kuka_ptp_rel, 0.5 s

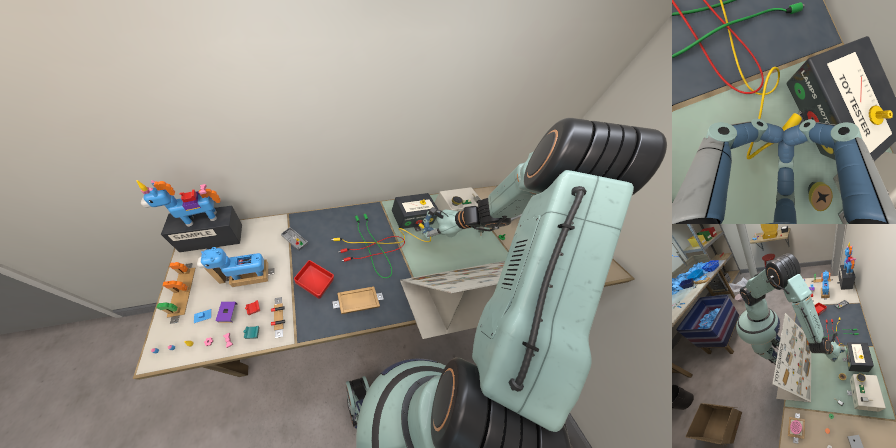R joints 39 46 102 69 41 -45, 493 -235 67, 46 35 -82, 60 -80 0, 2, tips 0 -9 133, 6 4 129, -7 7 134. Torso joints 305. Base. Camera 44 196 749, 61 -11 -78, -18 -98 0

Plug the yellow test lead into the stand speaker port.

PTP_REL {A1 9.74, A2 5.94, A3 -9.47, A4 2.33, A5 2.83, A6 5.40}
GRIP(0.0)
SET_middle({middle_x 0.1, middle_y -0.8, middle_z 0.0})
